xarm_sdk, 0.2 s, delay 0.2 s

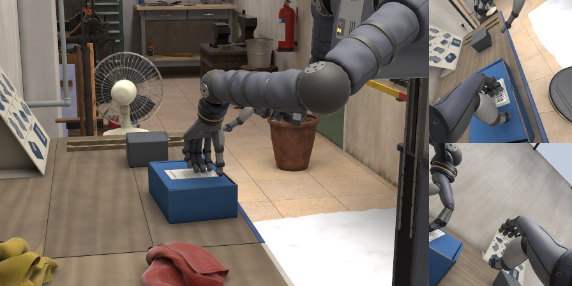R 390 -197 990, 88 0 -47, 47 8 88, 63, tips 15 7 124, 21 86 125, 4 86 125, -13 87 122, -27 89 109. L 446 3 913, -9 10 -99, -21 97 12, 50, tips 15 -14 124, 21 -80 125, 3 -78 124, -13 -80 122, -27 -82 109. Base. Camera 817 1547 1372, -23 -94 -24, -97 24 0
right.set_servo_cartesian([390.5, -197.1, 989.9, 118.2, 3.8, 92.1])
right.set_gripper_position(560)
right.move_thumb(14.8, 7.4, 124.2)
right.move_index(20.7, 85.6, 125.0)
right.move_middle(4.1, 85.6, 125.1)
right.move_ring(-12.7, 86.8, 121.8)
right.move_little(-27.0, 88.6, 109.4)
left.set_servo_cartesian([446.1, 3.4, 912.9, 173.0, -3.6, -167.6])
left.set_gripper_position(442)
left.move_thumb(15.3, -13.8, 124.5)
left.move_index(21.3, -79.5, 125.4)
left.move_middle(3.5, -77.9, 124.3)
left.move_ring(-12.5, -80.4, 121.6)
left.move_little(-27.4, -82.1, 109.3)
base.move(0.0, 0.0, 0.0)

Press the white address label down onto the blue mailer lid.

right.set_servo_cartesian([391.0, -197.1, 989.8, 118.2, 3.8, 92.1])
right.move_thumb(14.9, 7.5, 124.3)
right.move_index(20.6, 85.8, 125.0)
right.move_middle(4.2, 85.8, 125.2)
right.move_ring(-12.6, 86.0, 121.1)
right.move_little(-27.2, 89.1, 109.4)
left.set_servo_cartesian([446.8, 20.9, 941.8, 172.2, -4.2, -167.7])
left.set_gripper_position(745)
left.move_thumb(15.3, 0.7, 124.5)
left.move_index(21.3, -94.5, 125.4)
left.move_middle(5.0, -101.3, 125.1)
left.move_ring(-12.5, -95.1, 121.7)
left.move_little(-27.4, -93.2, 107.3)
